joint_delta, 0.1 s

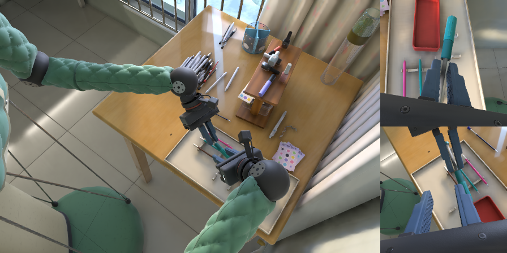R joints 12 23 -26 107 68 -91 113, 603 -60 951, -18 67 -72, 97 25 0, 32. L joints 0 18 -25 110 45 -66 138, 607 27 881, 27 -65 -71, -92 -38 0, 11. Torso joints 933. Base. Camera 417 -333 1682, 15 46 -87, 96 -28 2

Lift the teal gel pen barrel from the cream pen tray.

R525470479480481503516500 L512541513509575470451489 B500500500
